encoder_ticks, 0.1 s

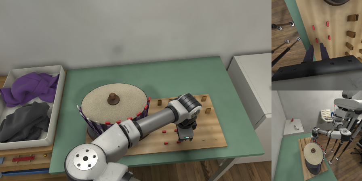R joints -68 96 102 130 94 77 28, 603 25 86, 0 0 -100, 100 0 0, 22. Torso joints 684. Base. Camera 258 189 868, 61 0 -79, -7 -100 -6
1277,3137,3212,3528,3113,2921,2368,22,684,0,0,2048

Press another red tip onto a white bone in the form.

1284,3122,3241,3521,3143,2907,2362,22,684,0,0,2048
